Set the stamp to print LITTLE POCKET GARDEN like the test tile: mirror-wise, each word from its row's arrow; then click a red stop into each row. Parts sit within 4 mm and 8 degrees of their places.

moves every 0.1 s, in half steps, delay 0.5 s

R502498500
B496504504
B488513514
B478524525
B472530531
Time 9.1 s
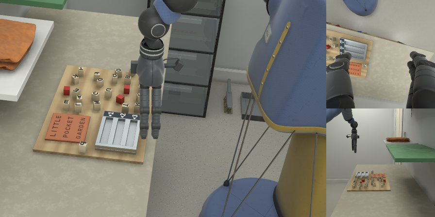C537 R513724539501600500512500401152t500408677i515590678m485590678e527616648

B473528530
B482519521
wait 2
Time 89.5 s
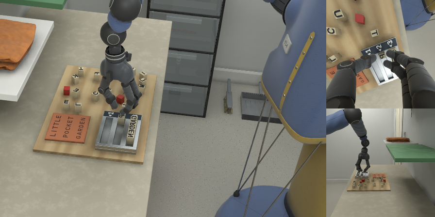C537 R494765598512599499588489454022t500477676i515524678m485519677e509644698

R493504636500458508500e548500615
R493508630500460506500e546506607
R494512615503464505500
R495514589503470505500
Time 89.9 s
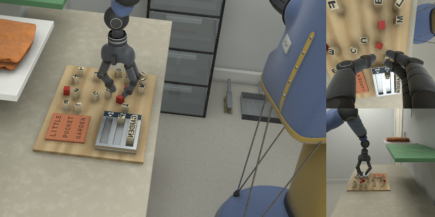C537 R492765623508600499598492480024t500476676i515523678m485522678e514641719

R497512558503480503500
R499506529501490503500
R501500509
R502496501502500501500
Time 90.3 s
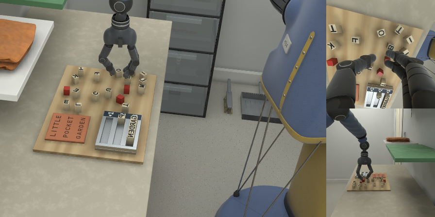C537 R490766651502600499599498511024t500476676i515523678m485522678e524640744

hold
Rt500499501
R503502499
R504508499
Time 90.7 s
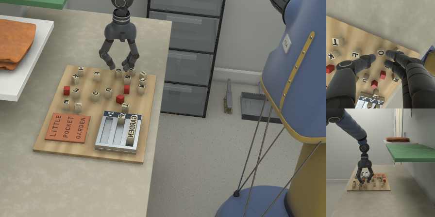C537 R489769663500600499597500524024t500476676i515523678m485522678e529643755

R504514499
R503520499
R503520499e494510498
R503516499
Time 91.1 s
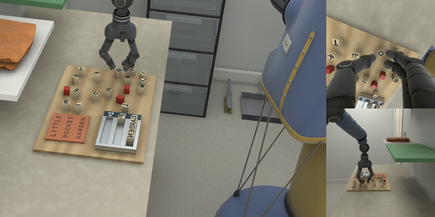C537 R489769663500600500597500523024t500476676i515523678m485522678e530643755

R503508499
hold
hold
hold
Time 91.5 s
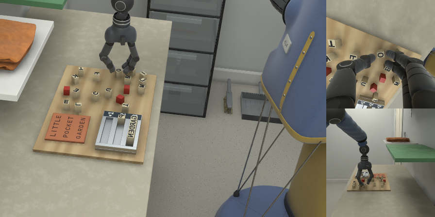C537 R489773663500600500597499523025t500475677i515523678m485522678e528645755

Rt500506500i500495500m500495500
hold
Rt500506500i500494500m500495500
Rt500503499i500498499m500499499
Rt500505498i500496498m500498499
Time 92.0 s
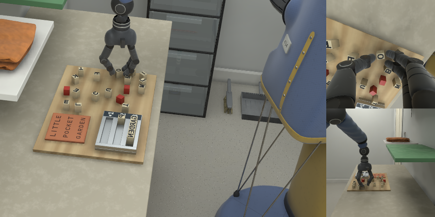C537 R489775663500600500597500523025t500475677i515523678m485522678e528645754

Rt500507496i500494497m500496498
R503488499t500506497
R503472499t500506498i500492498m500496499
R504454495
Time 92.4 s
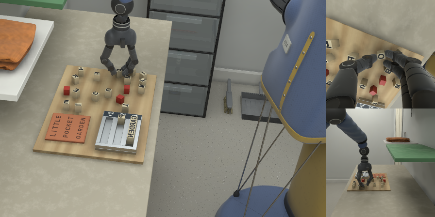C537 R489775663500600500597500523016t500480677i515519679m485518678e528645754

R504438489500502500500
R505444470501506498500i500491497e502472482
R505462443499510496500e485478455
R505484416500514494500e465488431
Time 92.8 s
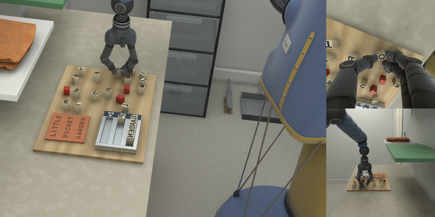C537 R489774663500600500597500523012t500483675i515520678m485514676e528645754

R506494393500520492500e453498410
R506496378501522490500e450502399
R508498375501522490500e452508397
R509498375500524492500e456512398
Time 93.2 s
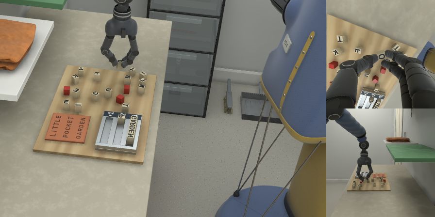C537 R490763659501600500598499520011t500483676i515520678m485513676e530640754

R509498375500524492500e461514398
R509498377500522492500e463518396
R509500375500522492500e467522396
R508502381500522492500e472524401
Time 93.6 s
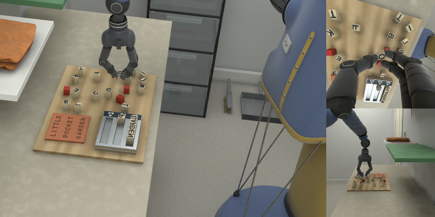C537 R490762636508600501600492506011t500483676i515520678m485513676e521637735

R507506395500520492500e478528409
R506504418500516494500
R506502445501510496500
R503498471
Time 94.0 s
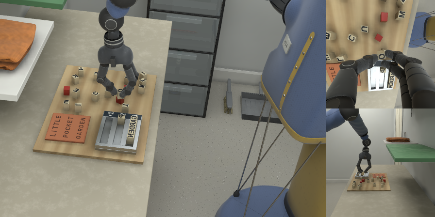C537 R492762610514599500598486489011t500483676i515520678m485513676e513639711

R504498489
R503498497497502501500
hold
hold
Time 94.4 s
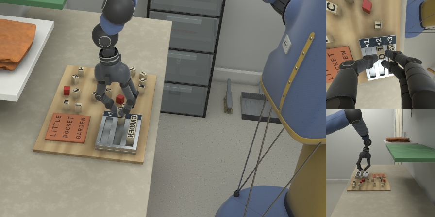C537 R493763590520598500595481476011t500483676i515520678m485513676e508644692

R502498501503508499500
R501500503503516497500
R501504504503516497500
R501508504503514497500
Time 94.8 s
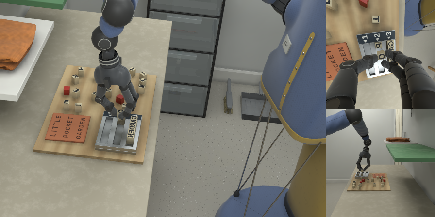C537 R493764587520598499595481474011t500483676i515520678m485513676e508645689

R502516501503508499500
R503524499
R503522499i500490496
R503516499
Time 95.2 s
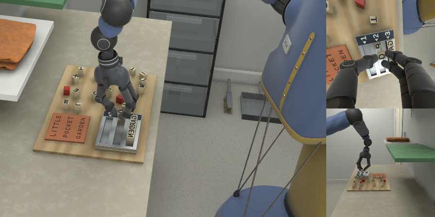C537 R493764588521598499592480468011t500483676i515520678m485513676e507646689

R498508499
R496504501
R500502500500500506500
R506504500501500511500
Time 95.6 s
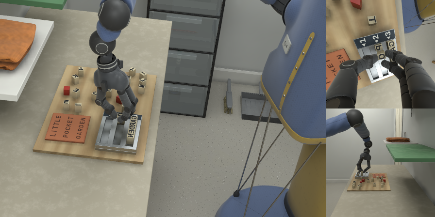C537 R493768588522598499590479463011t500483676i515520678m485513676e506649689

R510504501502500513500
R508502500501500511500e503490499
R506500500500500506500
hold
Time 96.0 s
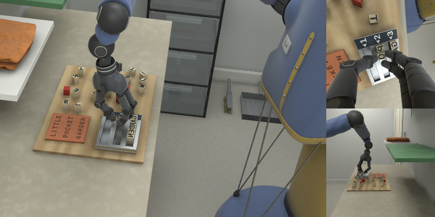C537 R492770588522598499591479463011t500482676i515519678m485512676e505651689

hold
hold
hold
hold
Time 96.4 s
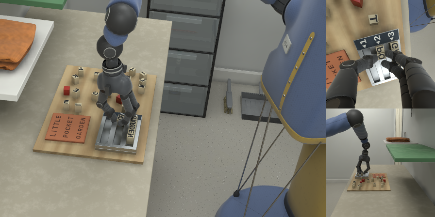C537 R494772589514599500592487463011t500482676i515519678m485512676e506649690

hold
R504498499
hold
hold
Rt500504499i500493498
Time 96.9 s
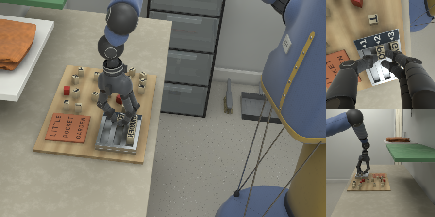C537 R494772589514599500592487463011t500482676i515519678m485512676e506648690

Rt500501499i500498499
Rt500499500i500501500m500501500
Rt500498500i500502500m500502500
Rt500497500i500504500m500504500
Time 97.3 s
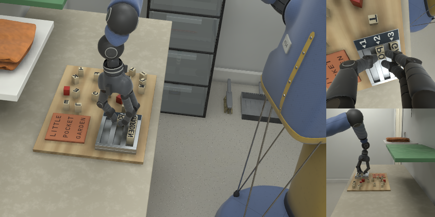C537 R494772589513599500592487463011t500482676i515519678m485512676e506648690

Rt500497500m500504500
Ri500504500
Ri500504501
R503496499i500505501
R503486499
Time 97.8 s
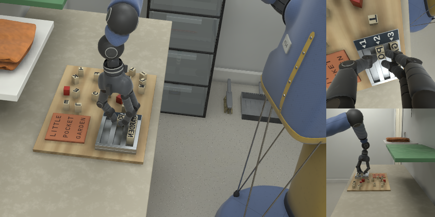C537 R494772589514599500592487463014t500480676i515520678m485513676e506648690

R502472501i500505501
R501466504499494502500i500504501
R500466508499486502500t500499500i500498500m500503501
R493478517497466503500m500504501
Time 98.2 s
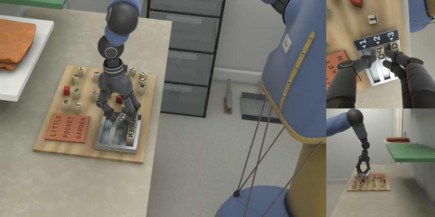C537 R494772589514599500592487463019t500478676i515521677m485517676e506648690

R485490527495444503500t500499500m500504502
R482498538492424504500m500503501e514474521
R478498543490412505500t500499500m500502501e517468526
R478496545490406505500e518468529
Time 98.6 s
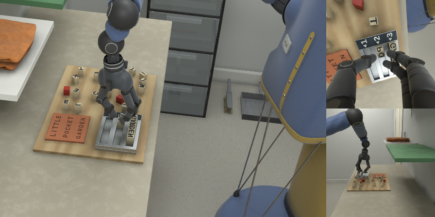C537 R494767589513599500593488464021t500478676i515526678m485517676e507646691

R478496545492406504500e517472526
R478498545494406505500m500501500e516474522
R478496545494408506500e518472522
R478498545494408506500e518472522
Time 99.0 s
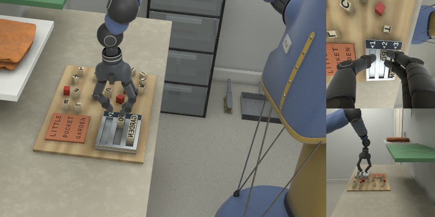C537 R491765595511599500599489502023t500477676i515523678m485521678e510641694

R477496547496408505500e517474518
R478496545496406505500e518474516
R478500545498406506500e517476514
R478504545498408506500e515478511
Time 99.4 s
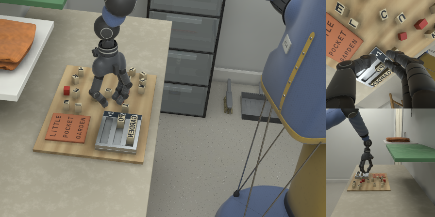C537 R485765605508600500576494565024t500476676i515523678m485522678e514633700

R480508544499410504500e502506528
R481512542499416504500e483548555
R483514535501432504500e473568561
R488512524501454503500e476560543
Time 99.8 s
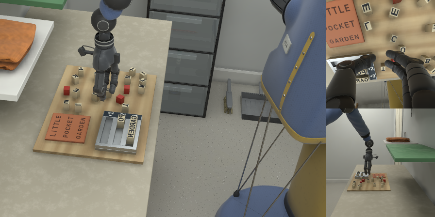C537 R480765615505600499518500598024t500476676i515523678m485523678e518627705

R497504510501476503500e487538523
hold
R503496497500498500500
hold
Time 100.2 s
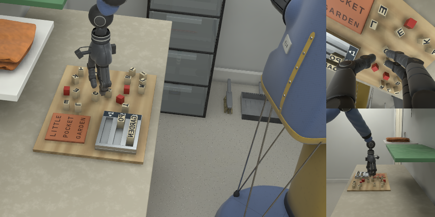C537 R475767625502600499454501589024t500476676i515523678m485523678e519628712

hold
R500502500
R501508498502500501500e487524500
R501516498e482536503
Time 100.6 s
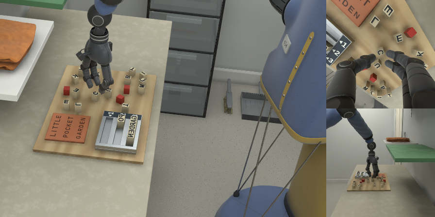C537 R473769628500600499436500577024t500476676i515523678m485523678e517635718

R501522498e482540505
R501522498e485534502
R503516499
R503508499
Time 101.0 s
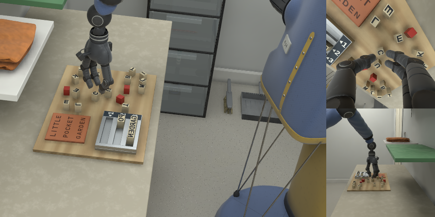C537 R473769628500600499436501577024t500476676i515523678m485523678e516636718

hold
hold
hold
hold
